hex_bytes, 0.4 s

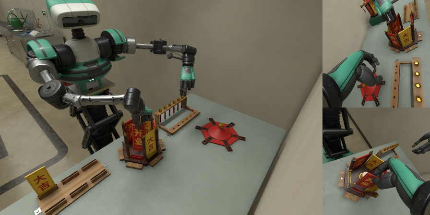R -106 500 601, -7 100 -5, 24 7 97, 0, tips 15 40 124, 24 51 125, 7 53 124, -10 43 56, -22 42 51. L 117 447 831, 0 100 0, 13 0 99, 34, tips 15 -22 124, 24 -71 125, 6 -71 126, -10 -40 66, -21 -39 59. Base. Camera 689, 0 55 83, 100 1 0

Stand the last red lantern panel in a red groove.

7FD80182D800800800FEE80080080080080080080080580D800800800800800800800800800800800800A67800800800800800800800800800800800800800800800800800800
